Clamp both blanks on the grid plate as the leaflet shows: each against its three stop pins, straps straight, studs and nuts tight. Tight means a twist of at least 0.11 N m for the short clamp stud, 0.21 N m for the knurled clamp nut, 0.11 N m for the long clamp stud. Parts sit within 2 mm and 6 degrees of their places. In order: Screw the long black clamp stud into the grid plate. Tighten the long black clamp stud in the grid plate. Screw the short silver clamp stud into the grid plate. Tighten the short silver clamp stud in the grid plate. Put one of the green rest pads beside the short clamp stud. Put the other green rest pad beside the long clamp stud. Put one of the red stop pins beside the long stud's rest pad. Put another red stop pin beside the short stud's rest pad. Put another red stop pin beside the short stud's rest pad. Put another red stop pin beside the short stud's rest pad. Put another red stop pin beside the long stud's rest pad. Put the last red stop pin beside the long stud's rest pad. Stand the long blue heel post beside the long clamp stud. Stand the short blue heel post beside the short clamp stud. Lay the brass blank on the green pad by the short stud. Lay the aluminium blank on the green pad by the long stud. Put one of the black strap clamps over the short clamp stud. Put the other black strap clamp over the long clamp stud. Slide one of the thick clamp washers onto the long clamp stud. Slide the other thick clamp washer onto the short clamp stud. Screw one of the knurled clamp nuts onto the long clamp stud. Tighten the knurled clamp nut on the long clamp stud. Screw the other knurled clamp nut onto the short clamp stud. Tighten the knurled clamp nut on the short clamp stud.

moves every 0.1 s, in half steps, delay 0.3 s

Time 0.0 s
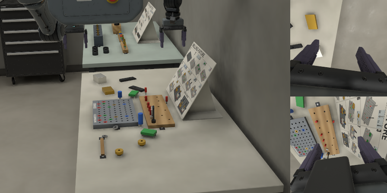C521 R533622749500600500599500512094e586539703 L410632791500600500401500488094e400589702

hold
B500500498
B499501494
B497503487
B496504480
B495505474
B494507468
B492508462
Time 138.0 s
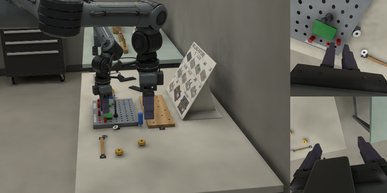C521 R501622549500600500504500400094e451539499 L455671686500600500537500407030e440578755

L585508534502488501500
L586524533500488500500
L587528535500488500500
L587528535500488500500
L588528534498486499500
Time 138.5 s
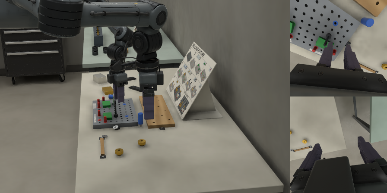C521 R501622549500600500504500400094e451539499 L474669694500600501546501411030e445574756

L588528534498486499500
L585526534500488500500
L568526528501492498500
L546526518501494498500
L521520509
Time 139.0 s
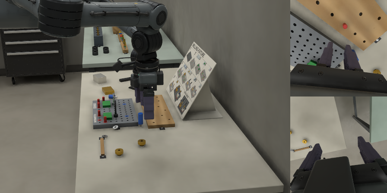C521 R501622549500600500504500400094e451539499 L498677703499600500557500418030e452575750

L508514503
L502510501
L498504499
hold
hold
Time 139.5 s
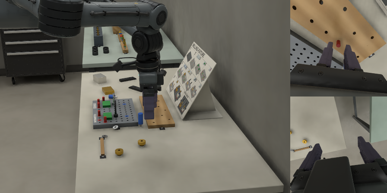C521 R501622549500600500504500400094e451539499 L505682706500600500559500419030e454576746

L500514500500498500500
L500528500
L498530499
L499524502
L499514502
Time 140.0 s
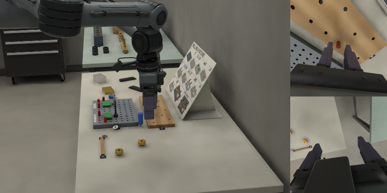C521 R501622549500600500504500400094e451539499 L505686706500600500560500420030e454578745

hold
hold
L500500500500500500470
hold
hold
hold
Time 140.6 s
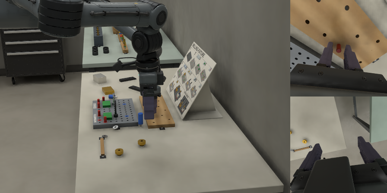C521 R501622549500600500504500400094e451539499 L504688706500600500560500420030e454579743

hold
hold
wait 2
L500472500e503482514
L498442499
L487422498
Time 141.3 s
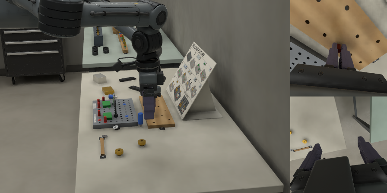C521 R501622549500600500504500400094e451539499 L504688706500600500560500420011e454579743

L469416492
L445428485
L425448479
L410468477
L406480476
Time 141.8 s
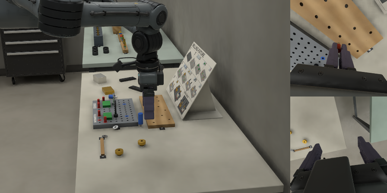C521 R501622549500600500504500400094e451538499 L498669704501600500560500420011e451571753

L404484475
L405484473
L404484475
L406486476
L408500476
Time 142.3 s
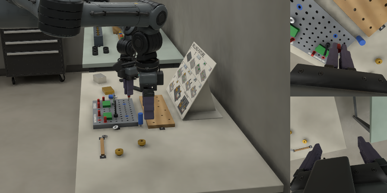C521 R501622549500600500504500400094e451538499 L472662697501600500560500420011e441570760

L414516477
L437536483e479518498
L463550490e483516496
L483560496e484518495
L492562497
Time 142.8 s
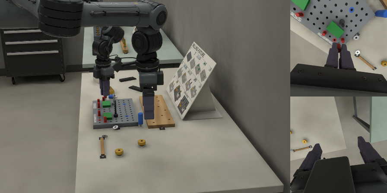C521 R501622549500600500504500400094e451538499 L450663692500600500560500420011e435574761

L498556499
L500546500
L500530500
L500518500
hold
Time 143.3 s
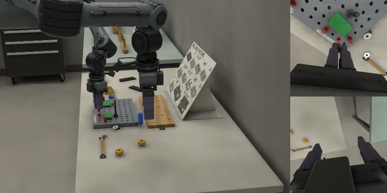C521 R501622549500600500504500400094e451539499 L447680691500600500560500420011e432579759

hold
hold
hold
L500502500
L500506500
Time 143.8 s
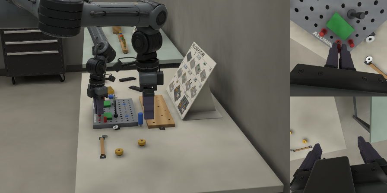C521 R501622549500600500504500400094e451539499 L447682691500600500560500420011e431579759

L499510502
L500510500
L500510500
L500512500
L500512500
L500510500
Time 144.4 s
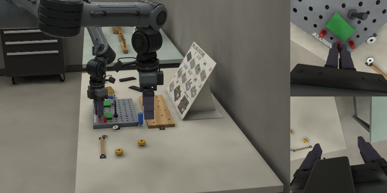C521 R501622549500600500504500400094e451539499 L446685691500600500560500420011e431580758

L500510500
L500510500
L500506500
L500506500
hold
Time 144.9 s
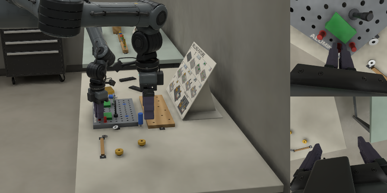C521 R501622549500600500504500400094e451539499 L446688691500600500560500420011e431581757

hold
L500500500
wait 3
L500500500500500500514
L500500500500500500511
hold
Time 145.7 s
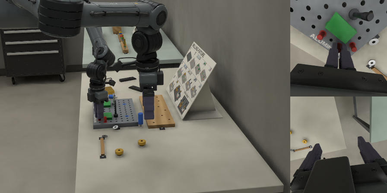C521 R501622549500600500504500400094e451539499 L446687691500600500560500420011e431581758

hold
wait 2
L501490498
L503468499
L513448499500500500519
L537440495
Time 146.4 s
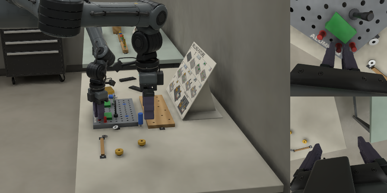C521 R501622549500600500504500400094e451539499 L446686691500600500560500420022e431581758

L564448490
L586474482
L596496482
L599502481
L600502482
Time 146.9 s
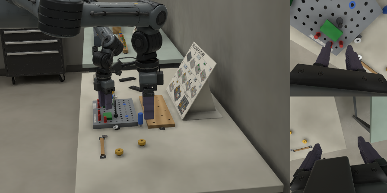C521 R501622549500600500504500400094e451539499 L462674688500600500560500420041e438579756

L600502482
L591502481
L572502485
L548504493
L521508497
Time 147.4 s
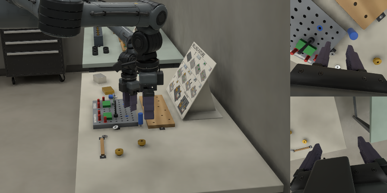C521 R501622549500600500504500400094e451539499 L488675683500600500560500420041e452580744

L506510499
hold
hold
hold
L499520502
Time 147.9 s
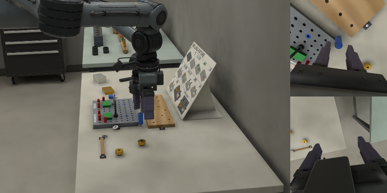C521 R501622549500600500504500400094e451539499 L493676682500600500560500420041e455581740

L500540500
L498546499
L498538499
L500520500
L500506500
hold
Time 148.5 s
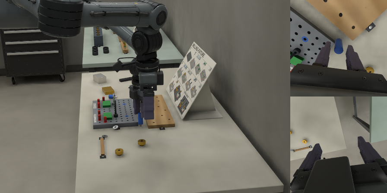C521 R501622549500600500504500400094e451539499 L493684682500600500560500420041e454584737

L500500500500500500460
hold
hold
hold
hold
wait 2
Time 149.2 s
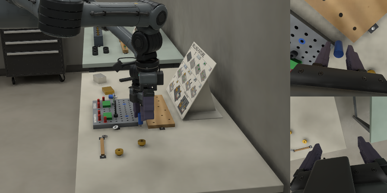C521 R501622549500600500504500400094e451539499 L493686682500600500560500420038e454584737

hold
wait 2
L498472503
L493446507
L477442531e489468546
L457452551
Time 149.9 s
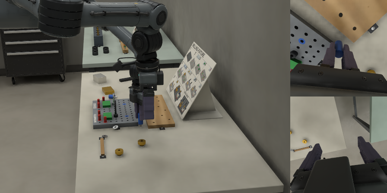C521 R501622549500600500504500400094e451539499 L492684682500600500560500420021e454583738

L442478567
L439504568
L452518552
L471522533
L487520516
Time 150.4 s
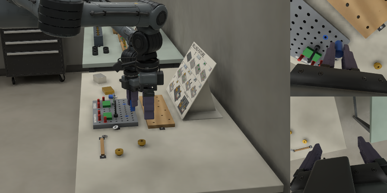C521 R501622549500600500504500400094e451538499 L479675698500600500560500420021e445576754

L497514505
L500506500
hold
L500500500
hold
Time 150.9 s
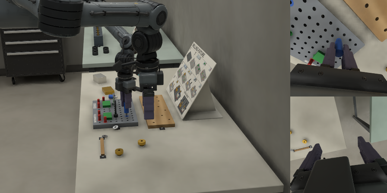C521 R501622549500600500504500400094e451538499 L477679701500600500560500420021e441576757

L500500500
L500504500
L500508500
L500508500
L500508500
L500510500
L500510500
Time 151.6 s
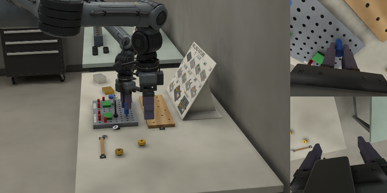C521 R501622549500600500504500400094e451538499 L477681701500600500560500420021e441576756

L500508500
L500508500
L500508500
L500508500
L500508500
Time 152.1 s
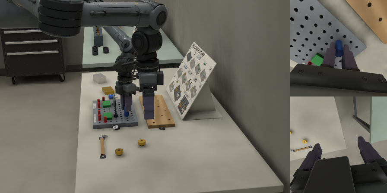C521 R501622549500600500504500400094e451538499 L477684701500600500560500420021e441577755

L500500500
hold
hold
hold
hold
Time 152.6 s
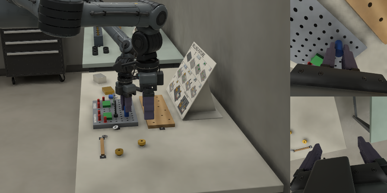C521 R501622549500600500504500400094e451538499 L477684701500600500560500420021e441577755

hold
L500500500500500500514
L500500500500500500510
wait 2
L500496500
L500468500
L499440504501502498510
L493430529503510492500
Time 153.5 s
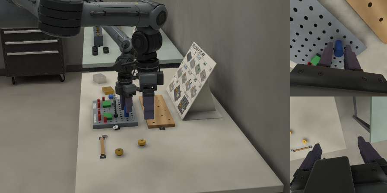C521 R501622549500600500504500400094e451538499 L477684701500600500560500420031e441577755

L485438555506520487500
L475464582509530482500
L472492594510536478500
L467506601509538475500
L468506603509538475500
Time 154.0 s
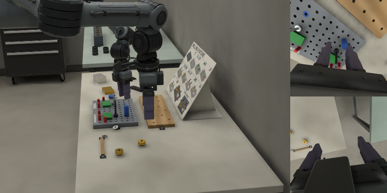C521 R501622549500600500504500400094e451538499 L473668714512599504544498410041e432565767

L471504603508538474500
L471504603504538472500
L469504602503538471500
L470504600501538469500
L471506598498538470500
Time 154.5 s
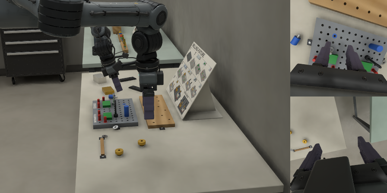C521 R501622549500600500504500400094e451538499 L464670742537593502510498400041e410546779

L470512597497538472500
L473536585499534476500
L477560564499526480500
L487566534499516487500
L493556514
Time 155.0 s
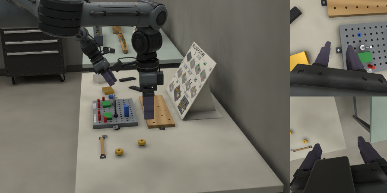C521 R501622549500600500504500400094e451538499 L458674766555582487478499402041e404543779

L499532504501502498500
L500512500
hold
hold
L500516500500498500500
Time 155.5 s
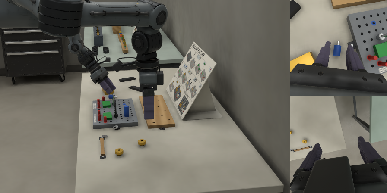C521 R501622549500600500504500400094e451538499 L456686770559579481470500405041e406556776

L499532502
L498536499500498500500
L500530500e509528487
L500516500e510516492
hold
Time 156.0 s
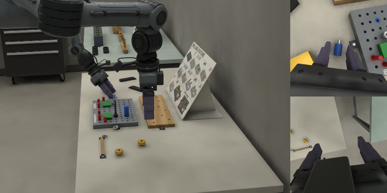C521 R501622549500600500504500400094e451538499 L456691770559579482471500404041e407561774

L499500502
L497500501500500500460
hold
hold
hold
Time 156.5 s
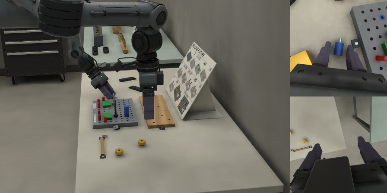C521 R501622549500600500504500400094e451538499 L455693770559579482471500404041e408563773

hold
hold
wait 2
L501472498498496503500
L504444493493490510500
L512448486483474530500
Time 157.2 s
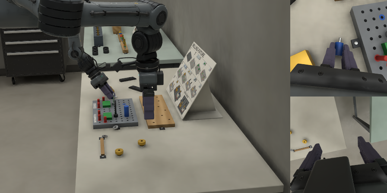C521 R501622549500600500504500400094e451538499 L455693770559579482471500404021e408563773

L518466469469458547500
L523482458464452555500
L521494457462448559500
L521498454460448560500
L522496455462448561500
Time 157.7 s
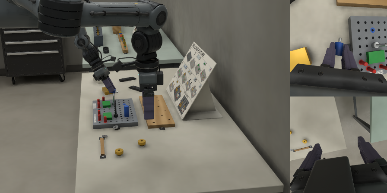C521 R501622549500600500504500400094e451538499 L459683764538590479503476403020e409547778

L524494453463446560500
L524494453463446560500
L525494452462448559500
L529492452462448559500
L527490451463448560500
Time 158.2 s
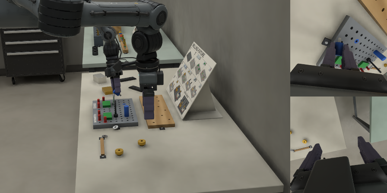C521 R501622549500600500504500400094e451538499 L464682752502590455565465433020e420556775

L526492453464450558500
L522502462470460545500e579558427
L519510474481474528500e560546434
L509512489491488513500
L504512498
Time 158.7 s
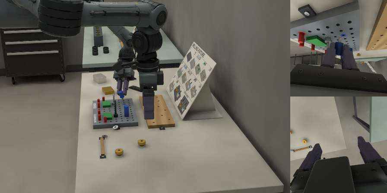C521 R501622549500600500504500400094e451538499 L471680740489568427597492477020e441573758

hold
hold
L500500500500500500500
hold
hold
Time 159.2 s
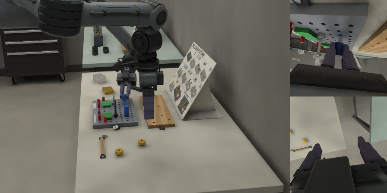C521 R501622549500600500504500400094e451538499 L473682738489562422599500486020e446577752

L500504500
L498508499
L498512499
L499512502
L500510500
L500510500
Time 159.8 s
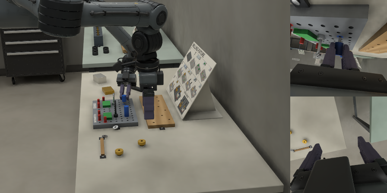C521 R501622549500600500504500400094e451538499 L472684738489562422599500485020e446579750

L500510500
L500510500
L500510500
L500510500
hold
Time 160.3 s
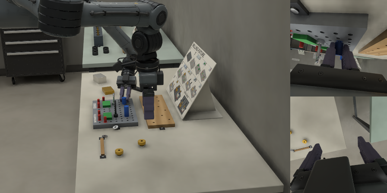C521 R501622549500600500504500400094e451538499 L472687738488562422599500485020e447582747

hold
L500500500500500500500
hold
hold
hold
L500500500500500500515
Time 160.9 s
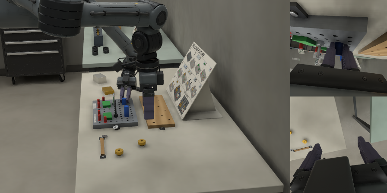C521 R501622549500600500504500400094e451538499 L472687738488561422599500485020e447583746

L500500500500500500512
hold
hold
hold
L500480500
L499454502503500499500
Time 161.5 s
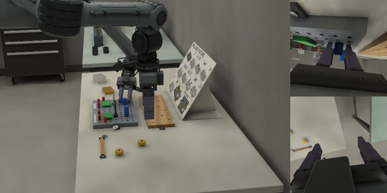C521 R501622549500600500504500400094e451538499 L472687738488561422599500485032e447583746

L492438523511510495500
L480436549518524490540
L468466575529540488540
L460504593539550485540
L460526601539554480540
